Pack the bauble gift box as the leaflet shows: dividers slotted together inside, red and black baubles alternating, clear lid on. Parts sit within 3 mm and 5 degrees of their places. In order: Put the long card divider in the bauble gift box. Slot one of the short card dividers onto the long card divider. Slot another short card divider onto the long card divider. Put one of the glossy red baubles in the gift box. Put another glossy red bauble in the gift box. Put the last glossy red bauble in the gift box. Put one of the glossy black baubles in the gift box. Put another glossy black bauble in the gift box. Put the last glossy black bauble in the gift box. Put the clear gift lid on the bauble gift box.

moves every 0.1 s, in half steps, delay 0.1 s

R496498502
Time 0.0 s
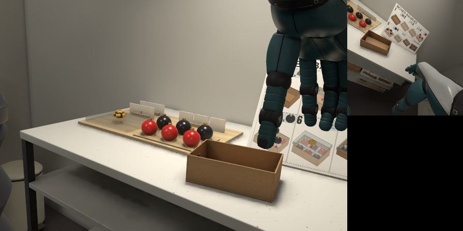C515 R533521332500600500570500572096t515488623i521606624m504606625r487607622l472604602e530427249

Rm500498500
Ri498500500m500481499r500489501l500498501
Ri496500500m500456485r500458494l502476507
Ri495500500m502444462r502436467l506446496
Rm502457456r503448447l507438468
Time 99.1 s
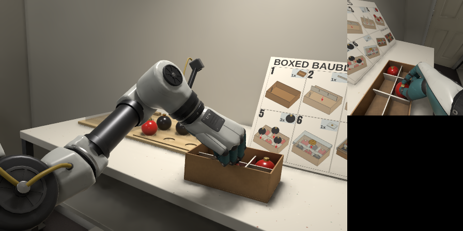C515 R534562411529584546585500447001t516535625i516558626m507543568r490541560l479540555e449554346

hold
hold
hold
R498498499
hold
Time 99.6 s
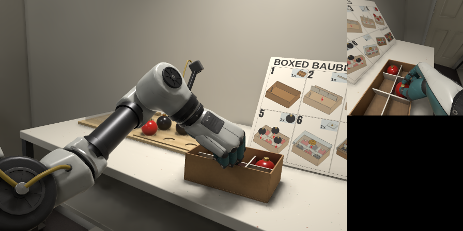C515 R534563411529584546585500447001t516535625i516558626m507543568r490541560l479540555e449554346

R498500499500502500500
hold
hold
Rt500504499
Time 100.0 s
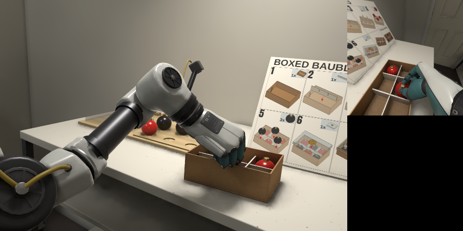C515 R534563411530584546584500446002t516534625i516558626m507543568r490541560l479540555e449555346

Rt500501500i500498500
Rt500499500i500501500
Rt500497500i500504500
Rt500495500i499506500
Rt500495499i499507499m500500502r500500502l500500502
Rt499498499m500499503r500498503
Ri499501500m500499504r500498503
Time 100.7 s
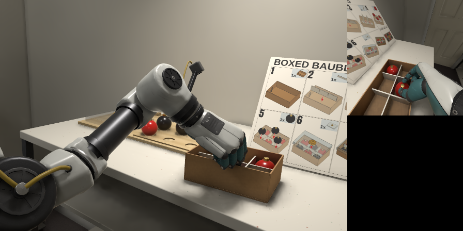C515 R534563411529584546584500446009t516529624i516564626m507543569r490541561l478540556e449555346

Rt499501500r500499503l500500502
Ri500498500m499500502
R496492499m499501502
R496478499r500501502
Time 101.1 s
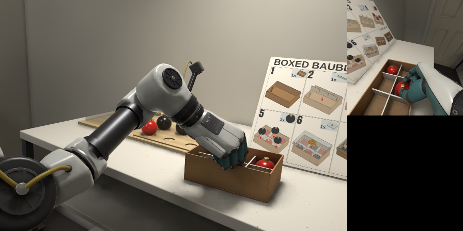C515 R534563411529584546584500446008t515530624i515564626m506542572r490540564l478540558e449555346

R496462501l500499501
R490440511501498498500
R479428522500494500500
R462432548500490500500m500500501l501500501
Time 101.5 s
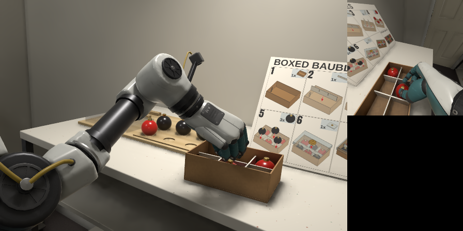C515 R533555412529584546585499447008t515530624i515563625m506543574r490540566l478539559e451552349

R443442573500486500500
R431458588500484500500
R427468593500482500500
R427478593500482500500
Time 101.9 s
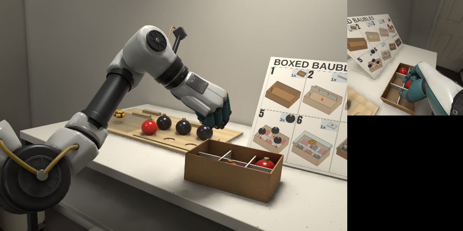C515 R522545427524584549590500456008t515530624i515563625m506543574r490541566l479539560e445557370

R425482593500482500500
R425486593500482500500
R425490593502482501500
R427494593503480499500
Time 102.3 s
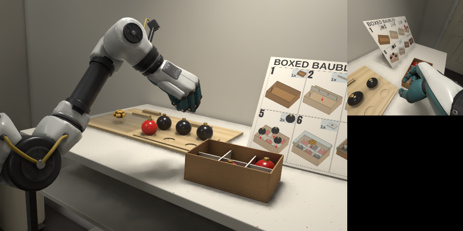C515 R507542446518584551595500467008t515530624i515563625m506543574r490541566l479539560e431558391

R427498593501480498500
R427506593500482500500
R430514590500484500500
R443528580502486501500
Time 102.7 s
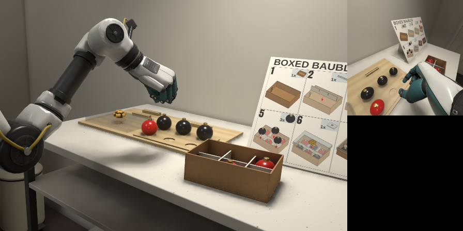C515 R492543466511584553598500480008t515530624i515563625m506543574r490541566l479539560e416555405

R457540563502488501500
R476542538
R491532520
R497516509
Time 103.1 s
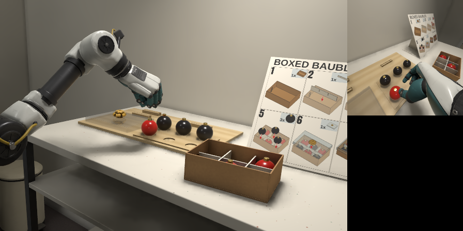C515 R485551477507584554599500486008t515530624i515563625m506543574r490541566l479539560e410556407

R497504503
hold
hold
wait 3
R498510506t500497500i499504500
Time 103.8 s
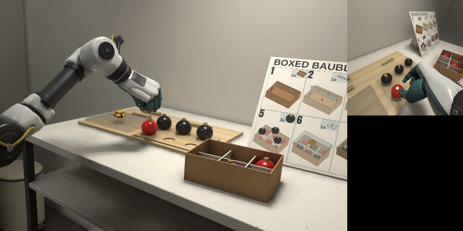C515 R485553478507584554599500487008t515530624i515563625m506543574r490541566l479539560e410556406

R499524515
R499532521i500503500
R499528521
R499522515
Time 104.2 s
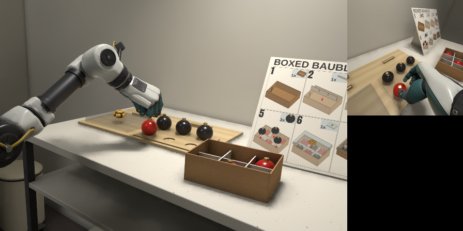C515 R485559482507584554599500487013t515527624i515566625m506543575r490541566l479539560e409557406

R499514510
hold
hold
R498496499
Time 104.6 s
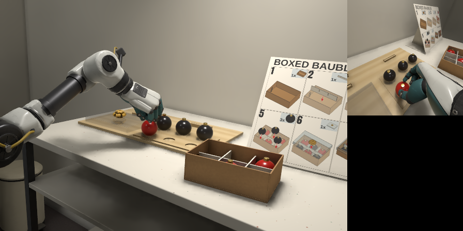C515 R485561483507584554599500487013t515527624i515566625m506543575r490541566l479539560e409557406

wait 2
R498496499t500506500i500496500
hold
R497494501i500495500
Rt500504500i500495500
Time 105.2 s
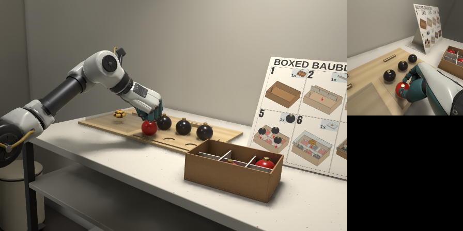C515 R486561483507584554599500487006t515532624i516563625m506543575r490541566l479539560e409557406

Rt500504500i500495500
Rt500504500i500495500
Rt500504500i501495500
Rt500502499i500497499
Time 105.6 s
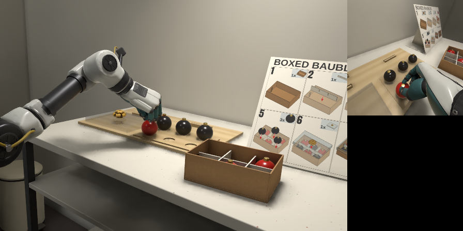C515 R486561483507584554599500487001t515535625i516559626m506543575r490541566l479539560e409556407

R498498499t501507497i501493497m500500497r500500498l500500498
Rt501509496i501491496r500500497
Rm500500497l501500497
Rt501509498i501493498m500500497r500500497
Rt500505499i500496499m500500497r500500497l501500498
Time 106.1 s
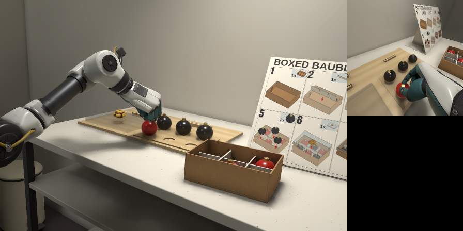C515 R486561483507584554599500487000t515535624i516557625m506544571r490540563l479540557e409556406

Ri500497499m500500497l500500498
Rt500504499m500500497r500501498
Rl500501499
Rm500500499
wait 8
R498482499
R498464499
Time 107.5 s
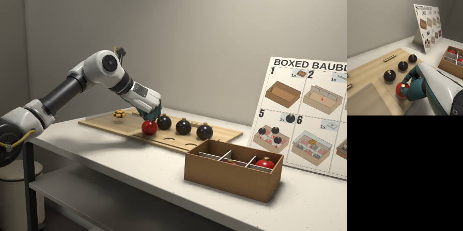C515 R486561483507584554599500487001t515535624i516558625m506544568r490541560l479541555e409556407

R499438497
R503424492
R516412478
R531412460498498499500
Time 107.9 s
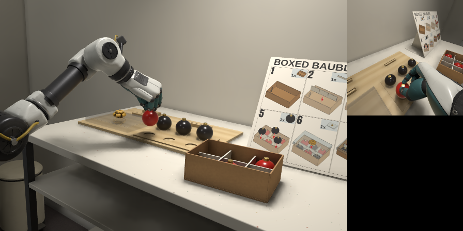C515 R486549482507584554599500486001t515535624i516558625m506544568r490541560l479541555e413552410

R546432440500496500500
R560458424500494500500t501505499i501495499
R568476416
R568484414500496500500t501506499
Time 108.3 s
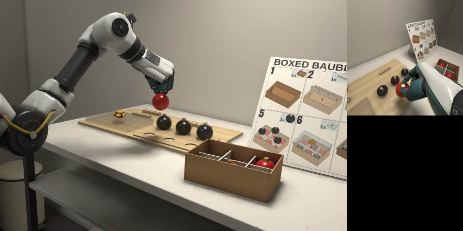C515 R497537469506584554599500489001t515535624i516558625m506544568r490541560l479541555e428551403

R566490415500496500500r499500499
R566494415500496500500m500500499l500500499
R568498416500496500500i501494498
R568502416500496500500t501506498
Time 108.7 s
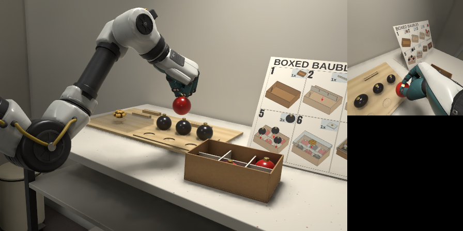C515 R512536452504584555600500492000t515536625i516558626m506544567r490541560l479541554e445552384

R568508416498496499500r500501499
R562512420501496498500m500500499
R547520438501496498500r500501499l500500499
R532524458t501507498i501493498
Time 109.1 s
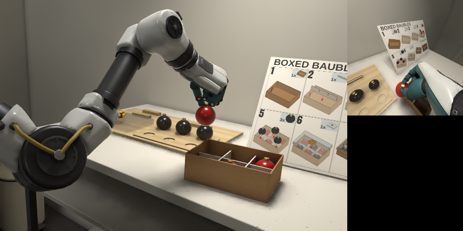C515 R525539435503584554600500495000t515536624i516558626m506544566r490542559l478541554e456548360

R514526479m500501499r500500499
R503522492t501508498m500501498r500500498l500501499
R499512497i501492497r500501498
hold
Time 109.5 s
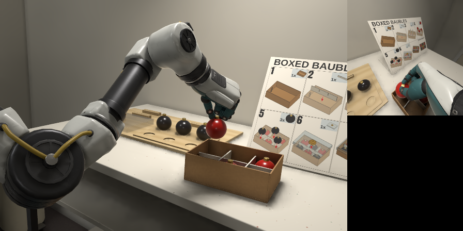C515 R528545432503584555600500496001t515536624i516558626m506545565r490542558l478541552e456548354

Rt501508497m500500499l501500499
hold
Rm500500499r500500499
hold
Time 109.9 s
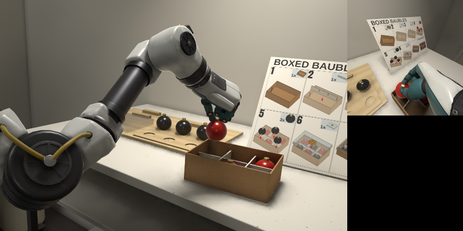C515 R528545431503584554600500496001t515536624i516558625m506545564r490543557l478541551e456548354

hold
R498504499
R498512499
R498520499
R496524499
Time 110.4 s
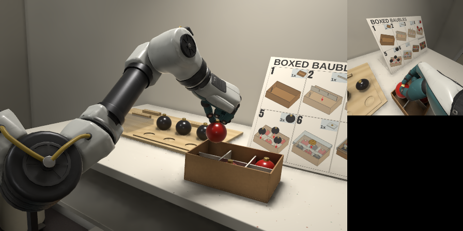C515 R529547431503584554600500496001t515536624i516558625m506545563r490543556l478541551e455549353

R496534499
R496540501
R497542501
R498538499
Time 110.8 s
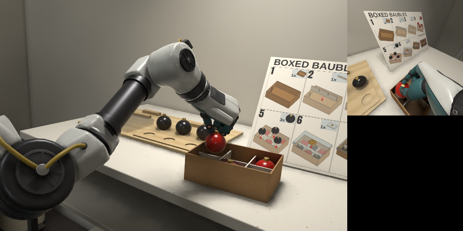C515 R528555431503584554600500496001t515536624i516558625m506545563r490543556l478541551e452552352

R498528499
R496518499
hold
hold
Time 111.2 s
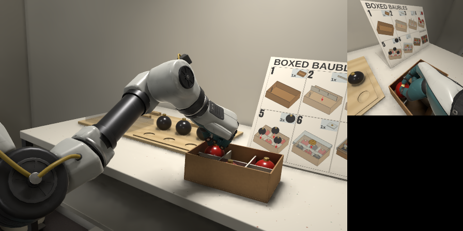C515 R529561431503584554600500496001t515536624i516558625m506545563r490543556l478541551e451553351

hold
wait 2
R497500501
R497504501
R496506499
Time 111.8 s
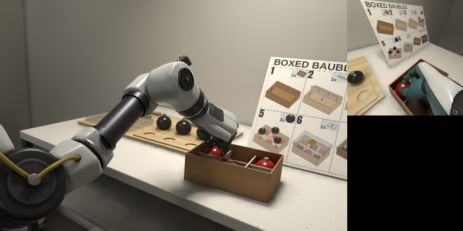C515 R529562431503584555600500496001t515536624i516558625m506545563r490543556l478541551e451554351

R496504499
hold
R498498499
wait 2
Rt501504499i500496499
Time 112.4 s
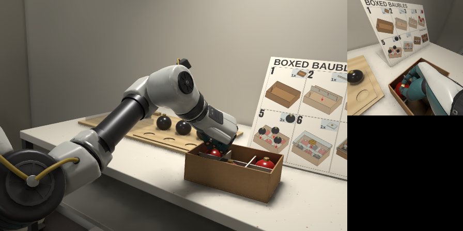C515 R528563431503584555600500496001t515536624i516557625m506545563r490543556l478541551e450554351

Rt499500500i500500501
Rt500498500i500502500
Rt500496500i500504500
Ri500503499
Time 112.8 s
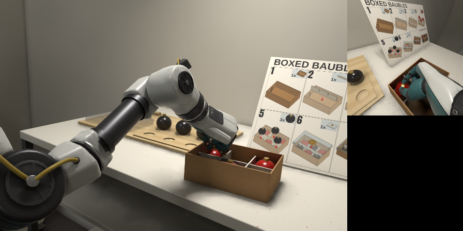C515 R529563431503584554600500496004t515533624i516559626m506545563r490543556l478541551e450554351

hold
Ri499502500m500498503r500499502l500500503
Rt500499500m500499504r500498506l500499503
Rm500499508r500499504l501498506
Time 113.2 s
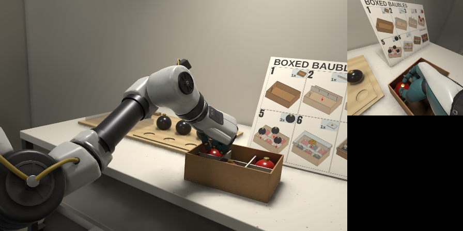C515 R529563431503584554600500496007t515531624i516563625m506543565r490542558l478541553e450554351

Rr500499503l500498504
R497488501m500500503r500500502l500500503
R497474501m500500502l500500502
R497454503m500500502r500500502
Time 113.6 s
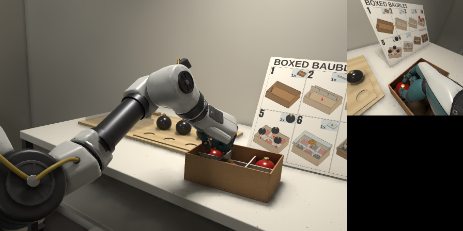C515 R529561431503584555600500496007t515531624i515563626m507543571r490541562l478540558e451553351

R495436507r500500502
R496428528500502500500m500500502r500500502l500500501
R493432561500504500500r500500502
R491448592500506500500
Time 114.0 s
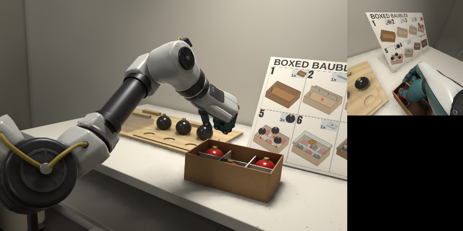C515 R528548437503584555600500494007t515531624i515563626m507543573r490541565l478539559e453551363

R488462608500508500500l501500501
R488476612500508500500r500499501
R489488611500508500500
R491506599500506500500
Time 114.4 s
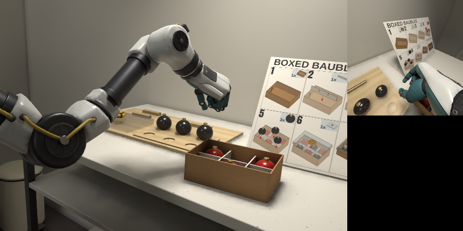C515 R527544460505584554599501489007t515531624i515563626m507543574r490540566l479539560e446545392

R492528578501504498500
R496542549501504498500
R497538527
R499524510
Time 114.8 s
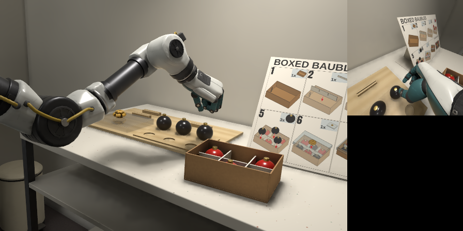C515 R526551472507584554599500487007t515531624i515563626m507543574r490540566l479539560e441543401

hold
R496500499
hold
hold
hold
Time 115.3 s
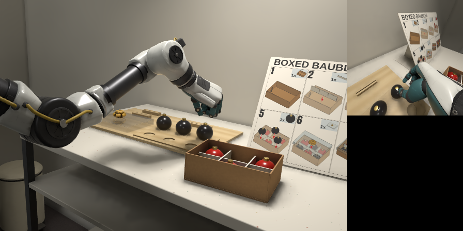C515 R526553472507584554599500487007t515531624i515563626m507543574r490540566l479539560e441543400

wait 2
R499510508t500496500i500504500
R499524516
R499530521
R499528521
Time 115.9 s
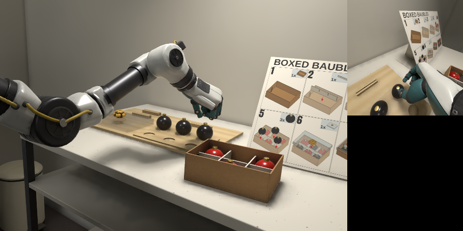C515 R527556475507584554599500487012t515527624i515566626m507543574r490540566l479539560e440543402

R499520515
R499514510
R498504506
hold
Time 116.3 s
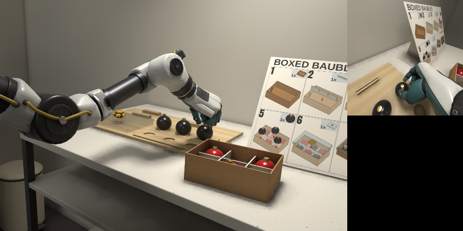C515 R527561478507584554599500487013t515527624i515567626m507543574r490540566l479539560e440542403

hold
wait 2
Rt500504500i500495500
hold
Rt500504500i500494500
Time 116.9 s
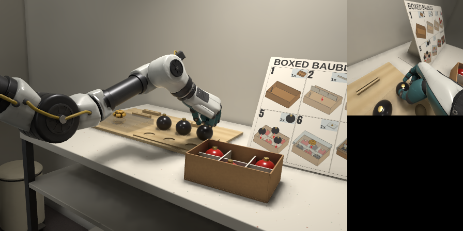C515 R527561478507584554599500487009t515529624i515564626m507543574r490540566l479539560e440542403

R497494497t500504500i500494500
Ri501494500
Rt500503500i501494500
R498496499t500504500i501494500
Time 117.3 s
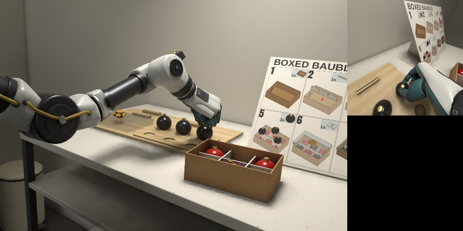C515 R527561478507584554599500487003t515533624i516558626m507543574r490540566l479539560e440542403

Rt500501500i500497499
Rt500505498i501494497m500500499r500500499l500500499
Rt501509497i502491496m500500497r500500497l500500497
hold
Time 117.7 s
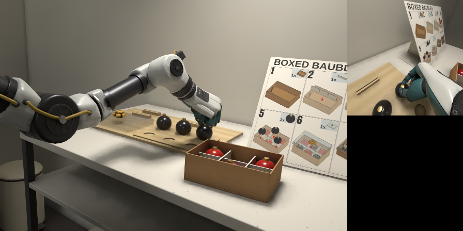C515 R527561478507584554599500487001t515533624i516556625m507543573r490540565l479539559e440542403

Rt501510497i501491497m500500497r500500497
Rm500500497r500500497l501501498
Rm500500497l501501498
Rt501509498m500500497r500500497l501501498
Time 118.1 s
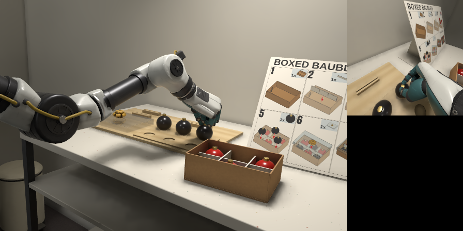C515 R527561478507584554599500487001t515534624i516556625m507543569r490540561l479540556e440542403

Rm500500497r500500497l500500498
hold
Rm500500497r500501497l500500498
hold
Rm500501497l500501498
hold
Rr499501499
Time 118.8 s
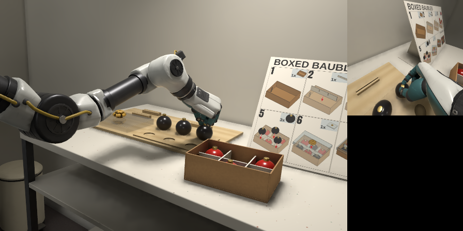C515 R527561478507584554599500487001t515534624i516556625m507545563r490541556l478541552e440542403

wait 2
R496482499r500502499l500501499
R496464499
R499438497
R500424489500504500500
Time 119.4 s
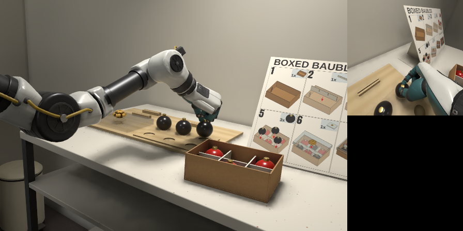C515 R527555477507584554599500487001t515534624i516556625m507545563r490543556l478542551e440540404

R504412470500510500500
R510414448500518500500
R516432423498528499500
R520456407498534499500
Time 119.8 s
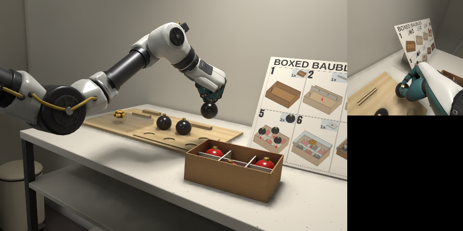C515 R530539468514584553597500474001t515534624i516556625m507545563r490543556l478542551e444538403

R522476400500538500500
R523484398500538500500
R523488398500538500500
R523492398497538501500
